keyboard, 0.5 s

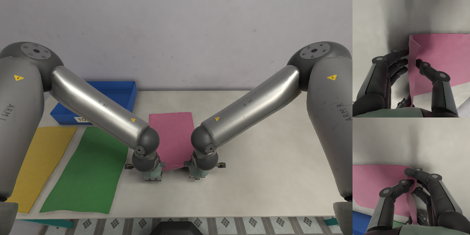R 85 627 258, -1 97 25, 1 25 -97, 0, tips 0 -2 142, 23 -5 141, 0 14 148, -23 -3 142. L -93 627 255, 0 97 26, 0 -26 97, 14, tips 0 17 145, 23 -15 147, 0 -14 146, -23 -15 147. Base. Head 0 48. Camera 666, 0 75 67, 100 0 0

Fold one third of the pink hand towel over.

L> a19 f1 s2
